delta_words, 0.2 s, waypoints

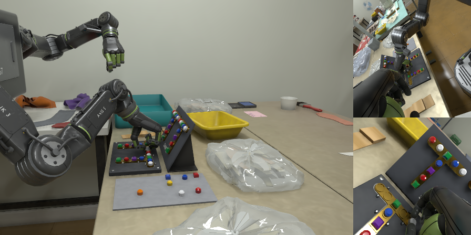R -92 325 894, -1 100 0, 92 1 40, 2, tips 18 33 106, 18 58 108, 7 43 69, -10 41 62, -21 40 56. L -258 101 1159, 0 100 0, -32 0 95, 17, tips 17 -25 106, 17 -70 108, 6 -44 74, -10 -40 66, -21 -39 59. Base. Camera 1098, 0 23 97, 100 0 0

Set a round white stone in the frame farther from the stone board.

R down 1 close 1t500500501i500499500m500500500r500500501l500500500 L right 0 open 1i500500500m500500500r500500500l500499499 B500500500
